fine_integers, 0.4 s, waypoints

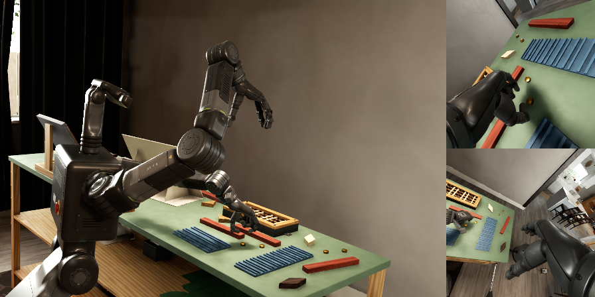R 423 -275 1361, 0 0 -100, 100 0 0, 96, tips 15 -12 123, 21 106 124, 4 106 125, -13 107 122, -28 104 102. L 582 -25 906, 2 0 -100, -98 21 -2, 18, tips 17 -24 107, 17 -70 108, 7 -44 74, -10 -40 66, -22 -39 59. Base. Camera -291 -1600 1572, 43 88 -19, 90 -42 7
42316,-27507,136095,-22185,-22189,17,9600,1493,-1209,12305,2111,10567,12423,395,10633,12532,-1255,10670,12162,-2816,10437,10222,58169,-2508,90571,-19580,24326,-222,1782,1720,-2422,10674,1679,-7040,10787,660,-4368,7409,-986,-4023,6627,-2155,-3877,5943,0,0,0

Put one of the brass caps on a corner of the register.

42272,-27503,136118,-22186,-22190,20,9600,1492,-1200,12307,2113,10562,12425,393,10631,12533,-1256,10665,12164,-2816,10434,10224,58269,-2437,85496,-19516,24428,-378,1885,1714,-2415,10674,1719,-7097,10802,662,-4373,7378,-991,-3976,6590,-2132,-3872,5938,4,-8,3
